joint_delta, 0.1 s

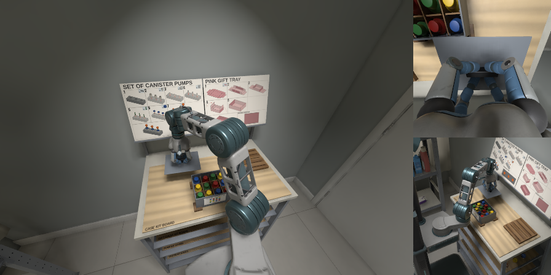R joints 15 -44 18 88 1 73 -13, 573 155 158, 1 0 -100, 74 67 1, 21, tips 0 -20 156, 20 0 157, 0 20 157, -20 0 157. Torso joints 578. Base. Camera 25 144 704, 78 -18 -60, -22 -97 0

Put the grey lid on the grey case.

R555454408619489477492485t500521488i467500477m500466477r533500478 B500500500
